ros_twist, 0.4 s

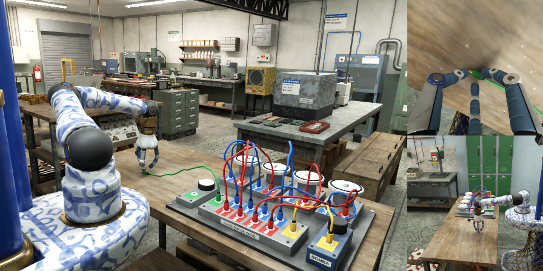R 460 294 900, -2 12 -99, 7 -99 -12, 28, tips 0 -22 147, 19 11 146, -19 11 147. Base. Camera -281 -651 1363, 74 62 -26, 65 -76 3

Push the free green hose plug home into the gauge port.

twist: {linear: {x: -0.005, y: -0.018, z: -0.008}, angular: {x: 0.11, y: -0.01, z: 0.03}}
gripper: {position: 0.013}
thumb: {thumb_x: 0.000, thumb_y: 0.011, thumb_z: -0.004}
index: {index_x: -0.015, index_y: -0.009, index_z: -0.006}
middle: {middle_x: 0.016, middle_y: -0.009, middle_z: -0.005}
cmd_vel: {linear: {x: 0.000, y: 0.000}, angular: {z: 0.000}}
